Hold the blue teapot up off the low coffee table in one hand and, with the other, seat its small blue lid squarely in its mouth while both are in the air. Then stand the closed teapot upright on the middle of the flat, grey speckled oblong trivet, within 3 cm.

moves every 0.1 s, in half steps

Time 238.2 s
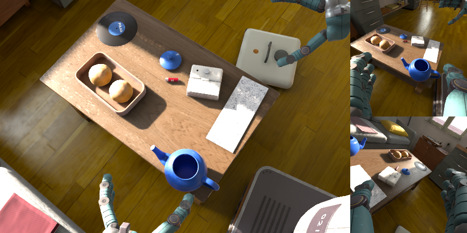C570 R578746421406533503488458590202t500381732i537616735m500616735r463616735e669609391 L466736272514550585599496486202t500620732i537383734m500383734r463383734e487604139

R501496499 L501498499
Ri500504499r500504499
R500496497i500517493r500517493
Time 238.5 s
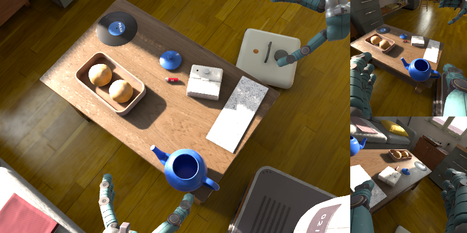C570 R578746421406533503488458590202t500381732i537619734m500616735r463619734e669609391 L466736272514550585599496486202t500620732i537383734m500383734r463383734e487604139

Ri500528487r500528487 L500496497
Ri500537478r500537478
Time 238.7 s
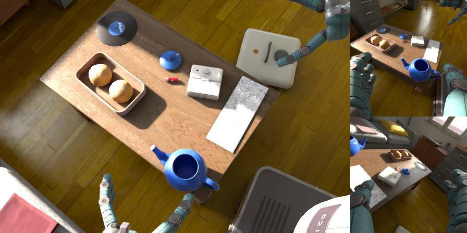C570 R578746420406533503488458590202t500381732i537637726m500616735r463637726e669609391 L466736272514550585599496486202t500620732i537383734m500383734r463383734e487604139

Ri500527482r500527482
Ri500520485r500520485
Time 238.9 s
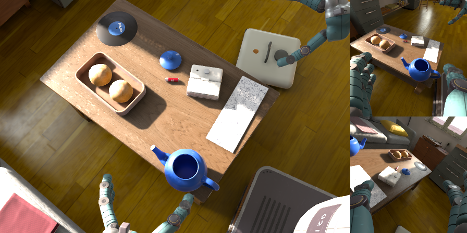C570 R578746420406533503488458590202t500381732i537656713m500616735r463656713e669609391 L466736272514550585599496486202t500620732i537383734m500383734r463383734e487604139

Ri500511491r500511491
hold
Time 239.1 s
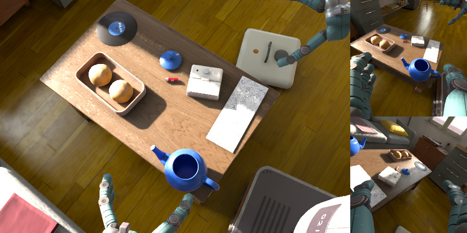C570 R578746420406533503488458590202t500380732i537663708m500616735r463663708e669609391 L466736272514550585599496486202t500620732i537383734m500383734r463383734e487604139

Rt500501500 Lt500499500i500501500m500501500r500501500
R494496497t500506500m500494500 L504498498500498500500t500495500i500505500m500505500r500505500
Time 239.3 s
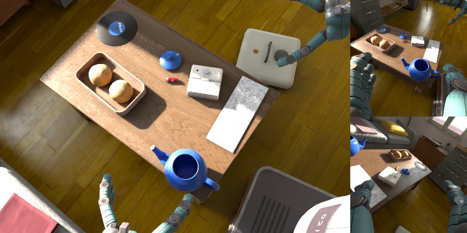C570 R578746420406533503488458590202t500381732i537664707m500616735r463664707e669609391 L466736272514550585599496486202t500619732i537384735m500384735r463384735e487604139

R483498498499502499500t500512500m500489500 L511498500500496500500i500505500m500505500r500505500
R462500497496506499500t500511500m500489500 L521500503500492500500t500495500i500505500m500505500r500505500
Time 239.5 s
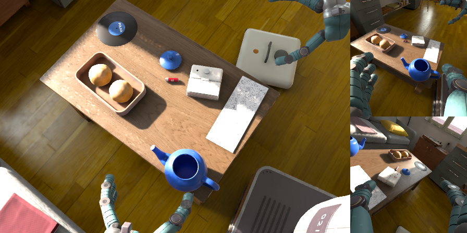C570 R576746421406533503489459591191t500389732i537664707m500608735r463664707e668609391 L467737273512551585599496488198t500615732i537388735m500388735r463388735e487604138

R442500498493510496500t500510499m500489499 L529500507500486500500t500496500i500505500m500505500r500505500
R422504499491514495500t500507500m500489500 L541504511499480501500
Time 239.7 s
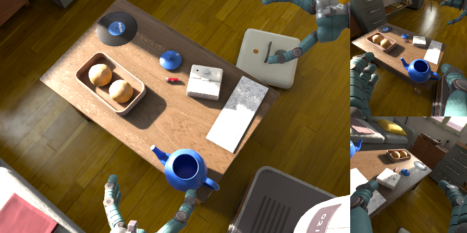C570 R569747421406534506492462592179t500394732i537664706m500601735r463664706e666609392 L470737274508551586600496493193t500612732i537391735m500391735r463391735e488606134

R407506498488518492500t500506500m500489500 L551506512499476501500t500497500
R405510496488518492500t500506500m500488500 L557510512499476501500t500499500
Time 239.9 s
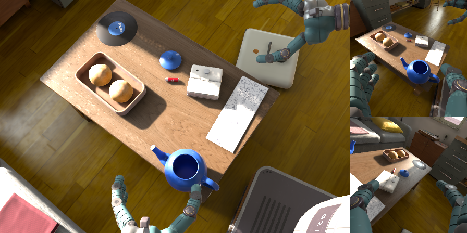C570 R560749421407536510497467594168t500398732i537664706m500594735r463664706e663608393 L475738275500553585600497502190t500611732i537393735m500393735r463393735e492613125

R419510496490514493500t500507500m500489500 L551512509500478500500t500494502i500503501m500503501r500503501
R433510498493512493500t500508500m500489500 L544512508501480499500t500501500i500501500m500501500r500501500
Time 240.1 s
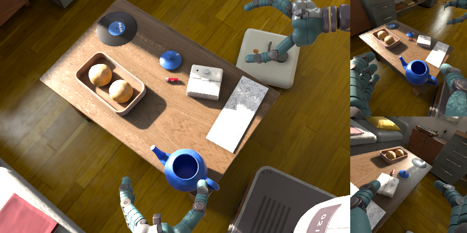C570 R552750421409538513501470595157t500402732i537664706m500587735r463664706e659609394 L479740277494554584600497509187t500609733i537394735m500394735r463394735e499628114

R439512501493512493500t500508500m500488500 L540512507503482500500t500496501i500503500m500503500r500503500
R432512500493512493500t500508499m500488500 L539514508501482501500t500501498i500499499m500499499r500499499e584670445
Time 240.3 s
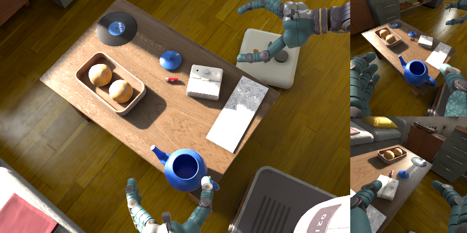C570 R546752421410540515504473596145t500407733i537664706m500580735r463664706e656609395 L483742277489554584599497515185t500608733i537395735m500395735r463395735e507645106

R432516500491514495500t500508499m500488500 L539518508500480500500t500501499e582662467
R428520498491514495500t500509499m500488500 L540522513500478500500e580654484
